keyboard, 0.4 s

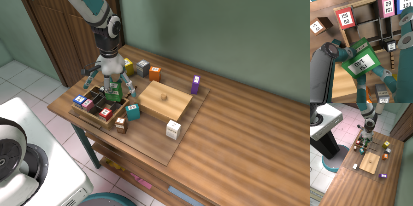R -169 524 563, -9 100 2, 15 -1 99, 41, tips 0 -28 146, 96 -31 142, 16 23 146, -16 23 147, -90 -29 145. Base. Camera 685, 0 75 67, 100 1 0

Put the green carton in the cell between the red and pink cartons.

> a66 s40 e19 x15
